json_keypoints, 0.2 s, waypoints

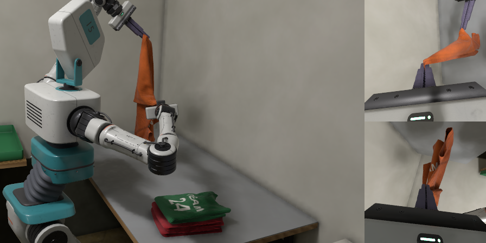R 441 -82 331, 47 87 -17, -88 45 -16, 2. L 458 64 628, 77 -20 -61, -61 7 -79, 3. Base. Camera -509 -1384 725, 62 74 -27, 78 -63 8
{"right": {"points": [384.3, -186.2, 351.0, 450.4, -87.1, 332.7, 431.1, -77.3, 329.3]}, "left": {"points": [365.7, 88.5, 700.8, 450.6, 64.9, 618.6, 464.4, 63.3, 636.4]}, "base": [0.0, 0.0, 0.000]}

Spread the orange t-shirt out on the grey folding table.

{"right": {"points": [385.0, -179.2, 347.8, 451.1, -80.1, 329.6, 431.5, -70.2, 326.1]}, "left": {"points": [365.5, 88.6, 700.8, 451.3, 64.8, 619.7, 463.6, 63.4, 635.7]}}
